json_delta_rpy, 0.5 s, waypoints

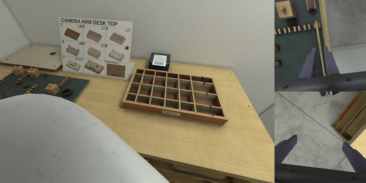R 335 -368 161, 0 0 -100, 53 85 0, 128. L -59 738 85, 0 -1 -100, -87 -49 1, 20. Base. Head 41 46. Camera 130 53 456, 52 46 -72, 66 -75 0

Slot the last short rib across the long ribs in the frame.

{"right": {"position": {"x": 0.1, "y": 0.0, "z": 0.0}}, "left": {"position": {"x": 1.7, "y": 0.5, "z": -3.1}, "rotation": {"roll": 0.4, "pitch": 0.2, "yaw": -0.1}}}
